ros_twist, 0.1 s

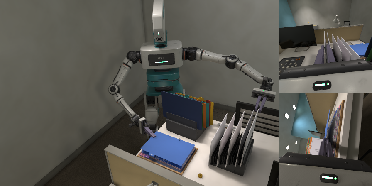R 587 -65 800, 80 60 -1, 1 -3 -100, 0. L 635 579 1045, 86 -47 -18, -47 -88 5, 11. Base. Camera 1846 84 1891, -86 -15 -50, -11 99 -11

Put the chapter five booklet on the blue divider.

right_twist: {linear: {x: -0.009, y: 0.006, z: -0.013}, angular: {x: -0.13, y: -0.02, z: -0.01}}
right_gripper: {position: 0.000}
left_twist: {linear: {x: 0.058, y: -0.028, z: -0.018}, angular: {x: 0.00, y: 0.00, z: 0.00}}
left_gripper: {position: 0.011}
cmd_vel: {linear: {x: 0.000, y: 0.000}, angular: {z: 0.00}}
